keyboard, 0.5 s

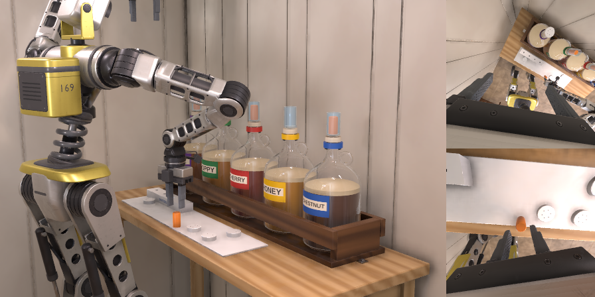R -156 506 1795, 0 100 0, 77 0 -64, 39. L -280 -82 2163, -1 100 0, 77 0 -64, 110. Base. Camera 589, 0 18 98, 100 1 0

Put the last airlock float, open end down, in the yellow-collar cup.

R> f24
